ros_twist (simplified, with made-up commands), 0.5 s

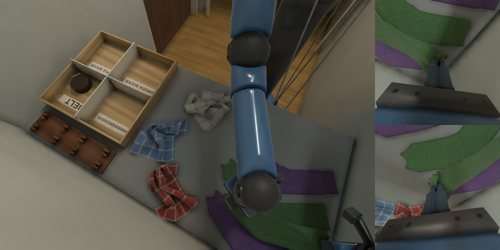R 602 -33 123, 0 0 -100, 58 82 0, 4. L 637 235 124, -1 0 -100, -30 95 0, 4. Base. Camera 660 -139 731, -33 -17 -93, -36 93 -4

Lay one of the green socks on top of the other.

right_twist: {linear: {x: -0.063, y: 0.010, z: -0.065}, angular: {x: 0.00, y: 0.00, z: 0.00}}
right_gripper: {position: 0.002}
left_twist: {linear: {x: -0.063, y: 0.009, z: -0.065}, angular: {x: 0.00, y: 0.00, z: 0.00}}
left_gripper: {position: 0.006}
cmd_vel: {linear: {x: 0.000, y: 0.000}, angular: {z: 0.000}}
